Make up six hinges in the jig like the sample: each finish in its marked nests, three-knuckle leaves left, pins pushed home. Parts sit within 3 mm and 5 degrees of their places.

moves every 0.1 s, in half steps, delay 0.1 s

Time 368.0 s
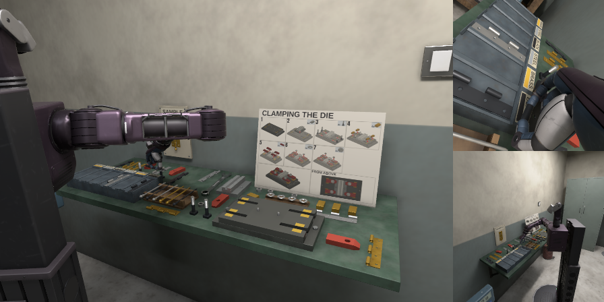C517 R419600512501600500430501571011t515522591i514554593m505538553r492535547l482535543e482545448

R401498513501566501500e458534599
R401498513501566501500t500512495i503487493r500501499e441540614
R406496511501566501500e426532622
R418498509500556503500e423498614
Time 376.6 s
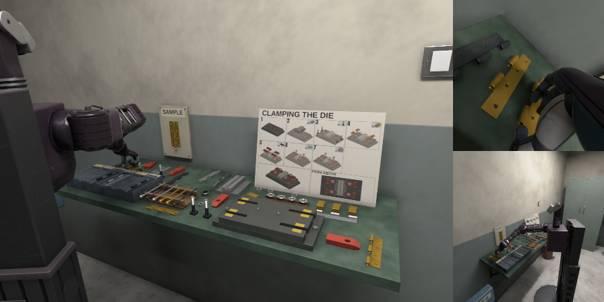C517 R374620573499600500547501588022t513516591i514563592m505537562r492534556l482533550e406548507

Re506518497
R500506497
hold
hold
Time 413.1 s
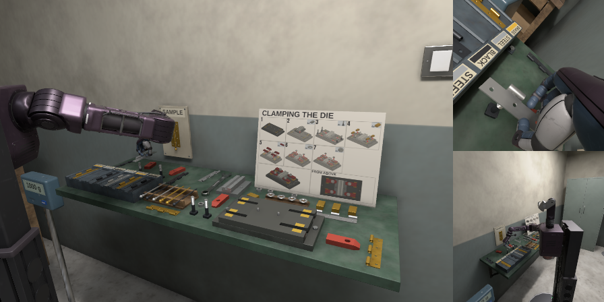C517 R397600554502600498415503553008t515524591i515552592m505538553r492536547l482535543e438554482

R384500445490496496500
R386500447490496496500t499505497i501493496e483512522
R387500445490496496500e477514528
R389500447490496496500
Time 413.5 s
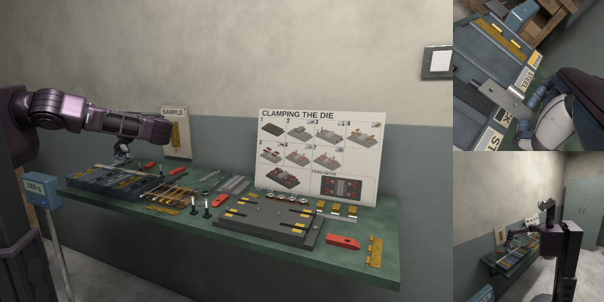C517 R376601543505600492414509550008t514524591i515552592m505538553r492536547l482535543e436556484

R392502449491496498500
R402504453493498496500
R426512465494498497500
R451524477
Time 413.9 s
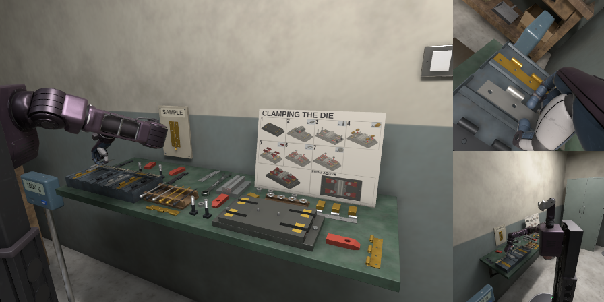C517 R356601533508599487413514548008t514524591i515552592m505538553r492536547l482535543e429560491

R477530490
R491528495
R499518499
hold
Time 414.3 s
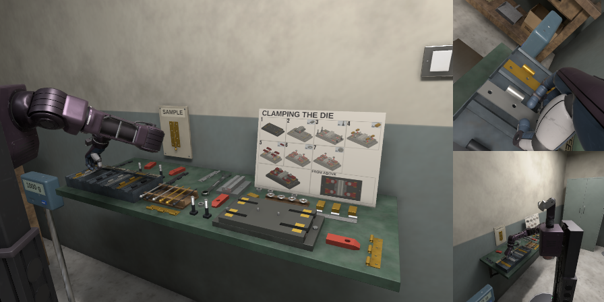C517 R352607531508599485413514547008t514524591i515552592m505538553r492536547l482535543e425564493

hold
hold
R500502500494500503500
R500506500489500506500
R500510500
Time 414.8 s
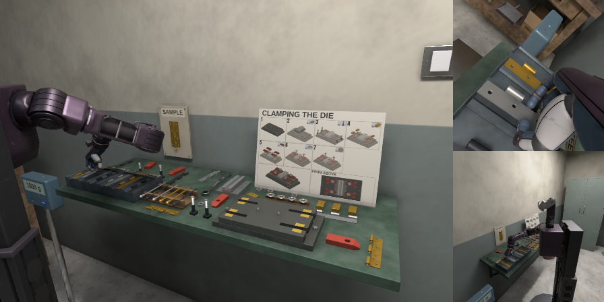C517 R352607531508599485413514547008t514524591i515552592m505538553r492536547l482535543e425565492

R499512501494500503500
R497512500
R499510499
R497508497
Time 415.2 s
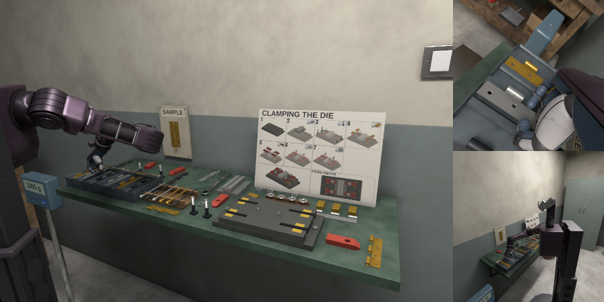C517 R352609532505598480413514546008t514524591i515552592m505538553r492536547l482535543e425566492

R499506499
hold
R499502499
hold
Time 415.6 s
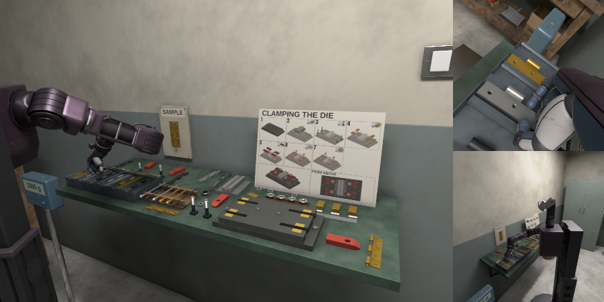C517 R352611532505598480413514546008t514524591i515552592m505538553r492536547l482535543e425566492

hold
hold
Rt500504498i501495497
Rt500501499i500498499
Rt500499500i500501500
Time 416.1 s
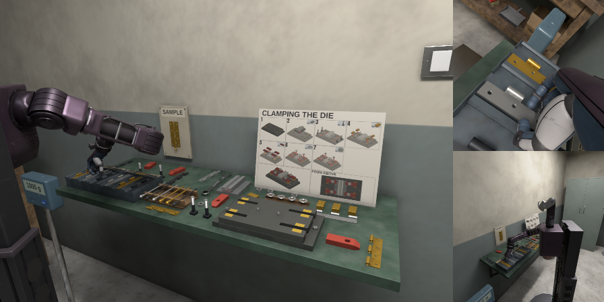C517 R352611531505598480413514546008t514524591i515553592m505538553r492536547l482535543e425566492

Rt500496501i500503500
hold
Rt500499500i499503500m500499504r500500503l500499503
Rm500500505r500499503
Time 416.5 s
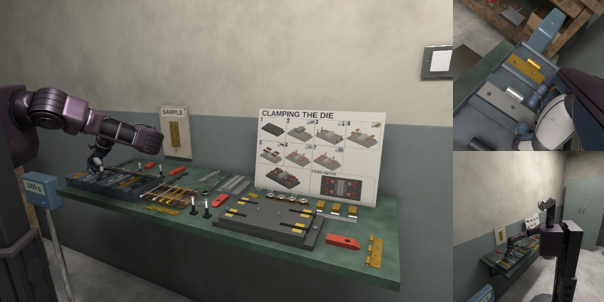C517 R352611531505598480413514546013t514520592i515555592m505538553r492536547l482535543e425566492

R497496500i500501500m500500505
R497492500m500500505r500498503l500499504
R499486501m500499504r500499503
R500482506m500499503r500499503l501499503
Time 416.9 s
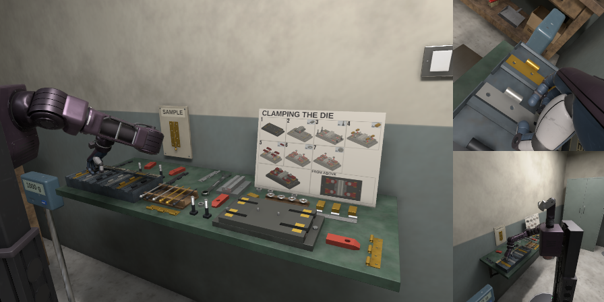C517 R352610532505598480413514546013t514521591i514557592m505537560r492534551l482533547e424566492

R501482517501500501500r500499502
R501484531504502501500m500500501r500500502l500500501
R503488547504502501500l500500501
R504490564507502501500
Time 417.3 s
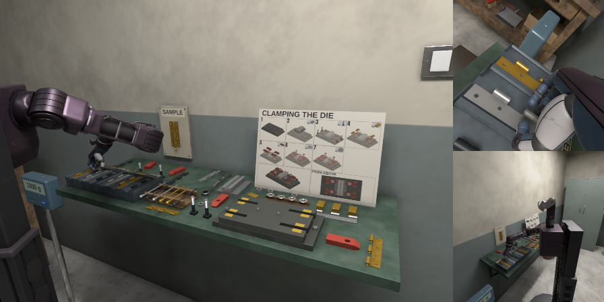C517 R353607536504598481413513547012t514521591i514557592m505536562r492533554l482533550e424565493

R508492583509504502500r500500501
R509492600513504504500
R512494608513504504500
R512498611516504504500
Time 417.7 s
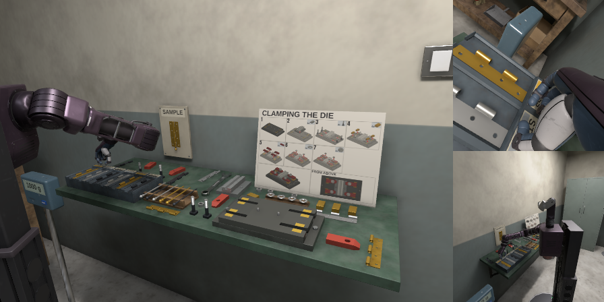C517 R354606553502599487413508549012t514521591i514557592m505536562r492534555l482533550e420564499

R512500611514506502500
R512504608514506502500
R510508604514504502500
R510514593514504502500
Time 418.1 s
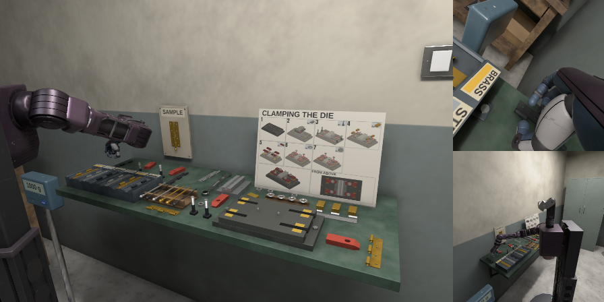C517 R356606574499600494415502553012t514521591i514557592m505536562r492534555l482533550e410563507

R507518572511504502500
R505522551
R503524530506502500500
R499522516506502500500
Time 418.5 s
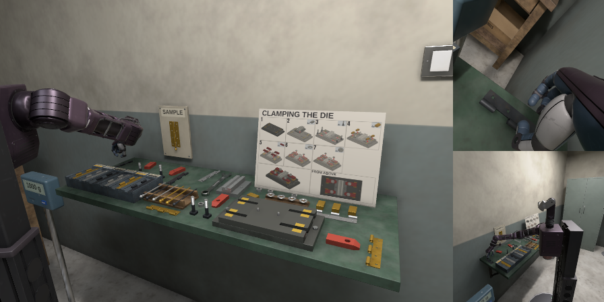C517 R358610588497600500416497554012t514521591i514557592m505536562r492534555l482533550e399562513

R499516504
hold
hold
hold
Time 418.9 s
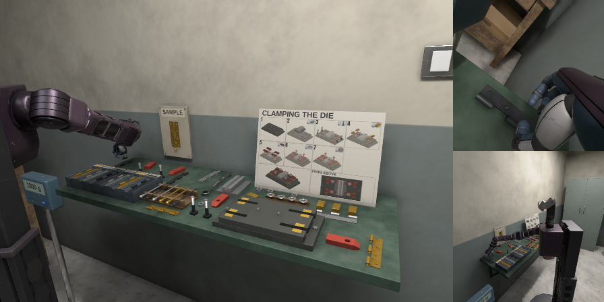C517 R358613589497600502416496555012t514521591i514557592m505536562r492534555l482533550e396563514

R499506499t501501500
R500514500
R500526500
R499530499
R497530497
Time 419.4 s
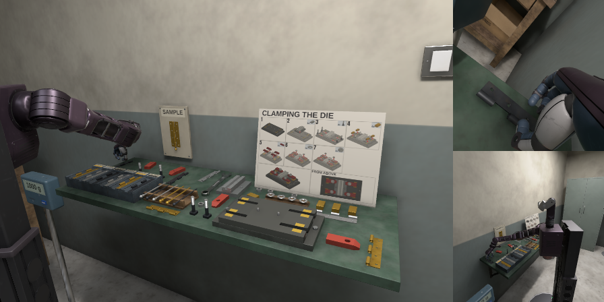C517 R358615589497600502416496555011t514522591i514557592m505536562r492534555l482533550e395563514

R500526497
R499520499
R499514499
R497510497
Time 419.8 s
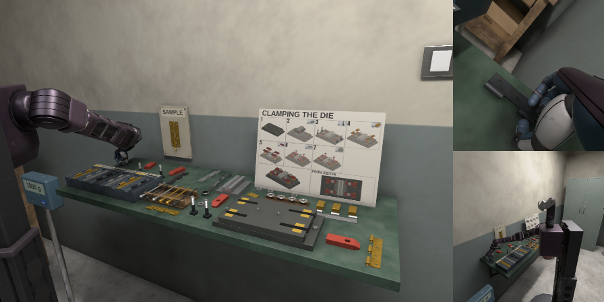C517 R358621589497600502416496555011t515522591i514557592m505536562r492534555l482533550e392565514

R500508497
hold
hold
hold
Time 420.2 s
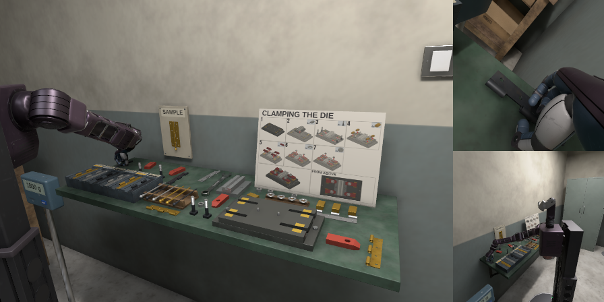C517 R358622589497600502416496555011t515522591i515556591m505536562r492534555l482533550e391565514

Rt500504500i500496501
hold
Rt500504500i500496501
Ri500496501
Rt500502500i500496501
